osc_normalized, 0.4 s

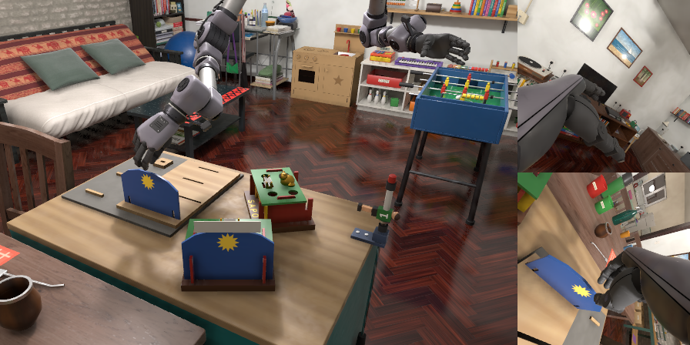R 355 -690 953, -36 -31 -88, 65 -76 0, 17, tips 15 31 124, 22 63 125, 5 63 125, -11 40 66, -27 38 60. L 431 186 1213, 83 -52 -18, -55 -81 -21, 96, tips 15 12 123, 26 -105 124, 5 -106 125, -16 -106 122, -40 -102 103. Base. Camera 1382 -787 1443, -82 33 -46, 37 93 2

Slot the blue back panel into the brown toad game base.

[-0.006, -0.022, -0.026, -0.010, -0.001, -0.005, 0.64, 0.000, 0.000, 0.000, 0.000, 0.000, 0.000, 0.000, 0.000, 0.000, 0.000, 0.000, 0.000, 0.000, 0.000, 0.000, 0.000, 0.000, 0.000, 0.000, 0.000, 0.000, -1.00, 0.000, 0.000, 0.000, 0.000, 0.000, 0.000, 0.000, 0.000, 0.000, 0.000, 0.000, 0.000, 0.000, 0.000, 0.000, 0.000, 0.000, 0.000]
